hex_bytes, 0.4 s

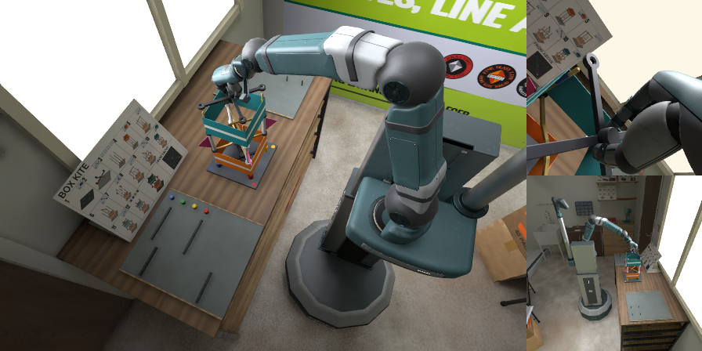R -121 700 665, 8 97 21, -91 -1 41, 6, tips 15 30 124, 15 61 126, 6 41 64. Base. Camera 1076, -3 88 48, 100 3 0

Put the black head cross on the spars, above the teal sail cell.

81680582A800800800FFF800800800800800800800800800800800800
